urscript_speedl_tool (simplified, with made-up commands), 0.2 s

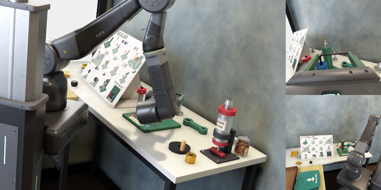R 170 482 1444, 36 0 93, 93 1 -36, 94. Base. Camera 642, 5 33 94, 99 -14 0

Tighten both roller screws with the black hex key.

speedl(in_tool([0.000, -0.007, -0.021, -0.44, 0.02, -0.01]), a=5)
rq_move(57)
set_base([0.000, 0.000, 0.00])
